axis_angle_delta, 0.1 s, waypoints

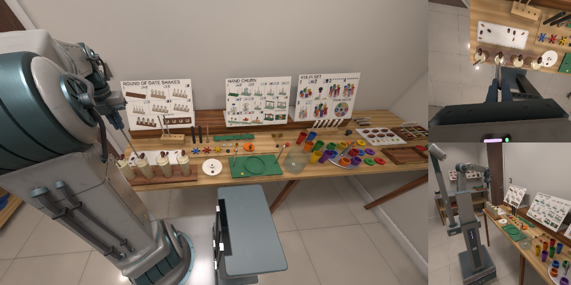R 234 -381 381, 0 0 -100, -97 -23 0, 7. Base. Head -95 47. Camera -83 71 736, -6 -69 -73, -100 8 0

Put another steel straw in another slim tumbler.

position: 0.2 0.7 -0.4; rotation: 0.89 -0.13 -0.44 0.4; gripper: 0.5
base: 0.0 0.0 0.0
head: 0.1 0.0
